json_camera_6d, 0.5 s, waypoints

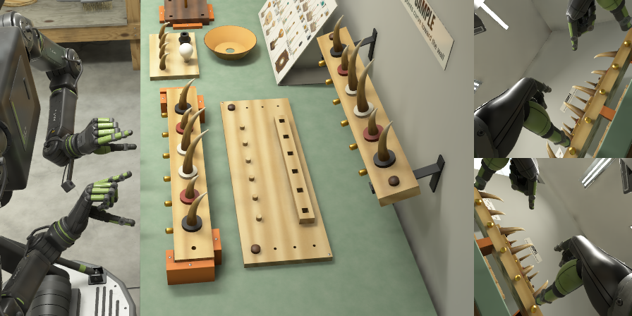R -246 90 1369, 99 -6 9, -4 -97 -23, 70, tips 15 -12 123, 16 102 125, 6 44 74, -10 40 66, -21 39 60. L -267 -45 1512, 99 -7 10, -7 28 96, 71, tips 15 12 123, 16 -104 124, 6 -43 75, -10 -41 66, -21 -39 59. Base. Camera 1089, 2 -73 -69
{"right": {"position": [-0.246, 0.090, 1.369], "rotation": [-0.103, -0.230, 0.968, -0.035, -0.972, -0.234], "gripper": 0.070, "thumb": [0.015, -0.012, 0.123], "index": [0.016, 0.102, 0.125], "middle": [0.006, 0.044, 0.074], "ring": [-0.010, 0.040, 0.066], "little": [-0.021, 0.039, 0.060]}, "left": {"position": [-0.267, -0.045, 1.512], "rotation": [0.092, 0.957, -0.277, -0.075, 0.284, 0.956], "gripper": 0.071, "thumb": [0.015, 0.012, 0.123], "index": [0.016, -0.104, 0.124], "middle": [0.006, -0.043, 0.075], "ring": [-0.010, -0.041, 0.066], "little": [-0.021, -0.039, 0.059]}, "base": [0.000, 0.000, 0.000]}

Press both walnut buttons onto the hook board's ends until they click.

{"right": {"position": [-0.234, 0.138, 1.314], "rotation": [-0.119, -0.221, 0.968, -0.012, -0.974, -0.224], "gripper": 0.035, "thumb": [0.016, 0.014, 0.110], "index": [0.015, 0.080, 0.110], "middle": [0.006, 0.044, 0.074], "ring": [-0.010, 0.040, 0.066], "little": [-0.022, 0.039, 0.059]}, "left": {"position": [-0.233, -0.101, 1.553], "rotation": [0.049, 0.959, -0.277, -0.148, 0.282, 0.948], "gripper": 0.037, "thumb": [0.015, -0.013, 0.112], "index": [0.015, -0.081, 0.111], "middle": [0.006, -0.043, 0.075], "ring": [-0.010, -0.041, 0.066], "little": [-0.021, -0.039, 0.059]}, "base": [0.000, 0.000, 0.000]}
